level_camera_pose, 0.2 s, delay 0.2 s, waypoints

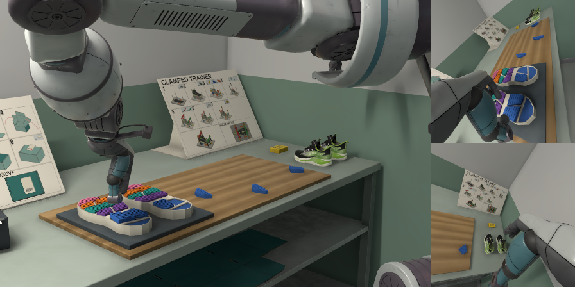R 389 205 1727, 0 100 0, -31 0 95, 119, tips 21 -14 152, 30 130 154, 6 130 155. L -217 441 1252, -5 100 -1, -3 -1 -100, 27, tips 24 -25 134, 25 -91 135, 9 -54 93. Base. Camera 539, 0 24 97, 100 0 0
R597551682500600500469500595119t500500500i500500500m500500500 L446610563495600499497499400027t500500500i500500500m500500500 B500500500

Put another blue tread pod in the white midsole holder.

L446611563493600497529499404027i499500500m500500499
